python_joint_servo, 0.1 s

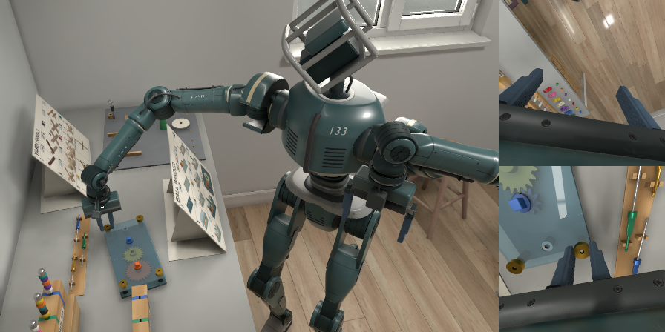R joints 79 65 -110 63 -80 61 -60, 459 -541 839, 0 -1 -100, 83 -55 0, 22. L joints 139 57 -105 109 -56 107 -124, 358 260 1249, 0 0 -100, -4 100 0, 110. Torso joints 447. Base. Camera 1054 415 1932, -65 -43 -63, -57 82 2
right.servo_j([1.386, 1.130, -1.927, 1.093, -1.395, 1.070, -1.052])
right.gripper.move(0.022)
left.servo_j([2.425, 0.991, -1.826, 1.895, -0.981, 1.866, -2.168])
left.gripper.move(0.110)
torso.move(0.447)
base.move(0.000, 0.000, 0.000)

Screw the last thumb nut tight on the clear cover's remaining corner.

right.servo_j([1.384, 1.136, -1.924, 1.099, -1.396, 1.065, -0.532])
right.gripper.move(0.000)
